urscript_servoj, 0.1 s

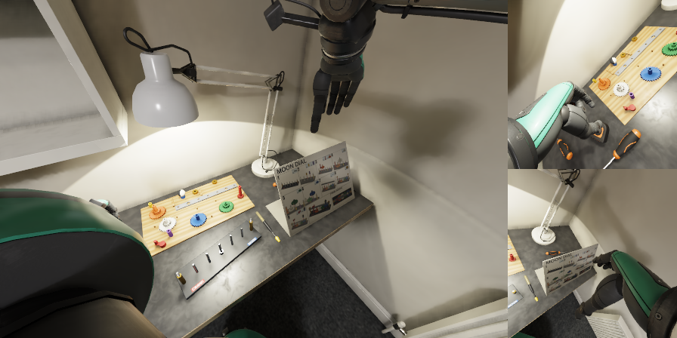R joints 119 9 -88 83 -100 89 -106, 488 86 524, 0 0 -100, 100 0 0, 96, tips 15 -12 123, 21 106 124, 4 106 125, -13 107 122, -28 104 102. L joints -35 8 71 129 46 -79 -1, 149 572 214, 2 -4 -100, -74 -67 1, 18, tips 15 -23 124, 15 -69 125, 6 -44 74, -10 -40 66, -22 -39 59. Torso joints 342. Base. Camera 94 41 671, 69 38 -62, 47 -88 -2
servoj([2.0713, 0.1529, -1.5351, 1.4458, -1.7519, 1.5567, -1.8510]) # right
rq_move(0) # right
set_thumb([0.015, -0.012, 0.123]) # right
set_index([0.021, 0.106, 0.124]) # right
set_middle([0.004, 0.106, 0.125]) # right
set_ring([-0.013, 0.107, 0.122]) # right
set_little([-0.028, 0.104, 0.102]) # right
servoj([-0.6160, 0.1414, 1.2381, 2.2467, 0.8030, -1.3719, -0.0235]) # left
rq_move(206) # left
set_thumb([0.015, -0.023, 0.124]) # left
set_index([0.015, -0.069, 0.125]) # left
set_middle([0.006, -0.044, 0.074]) # left
set_ring([-0.010, -0.040, 0.066]) # left
set_little([-0.022, -0.039, 0.059]) # left
set_torso([0.342])
set_base([0.000, 0.000, 0.0000])

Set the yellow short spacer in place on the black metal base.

servoj([2.0711, 0.1519, -1.5351, 1.4445, -1.7516, 1.5567, -1.8515]) # right
servoj([-0.5307, 0.1562, 1.1459, 2.1970, 0.5919, -1.3461, 0.1514]) # left
rq_move(226) # left
set_thumb([0.016, -0.028, 0.124]) # left
set_index([0.016, -0.067, 0.125]) # left
set_middle([0.006, -0.044, 0.073]) # left
set_ring([-0.010, -0.040, 0.065]) # left
set_little([-0.021, -0.039, 0.060]) # left
set_base([0.000, 0.000, -0.0004])
